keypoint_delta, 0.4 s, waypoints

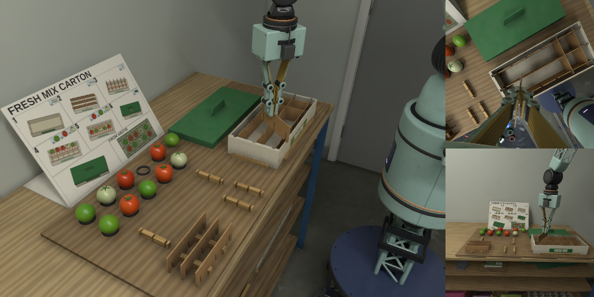R 149 527 957, 0 100 -2, 91 1 41, 2. Base. Camera 695, 0 58 82, 100 -1 0

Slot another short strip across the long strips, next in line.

R521501603509500500492499509 B500500500
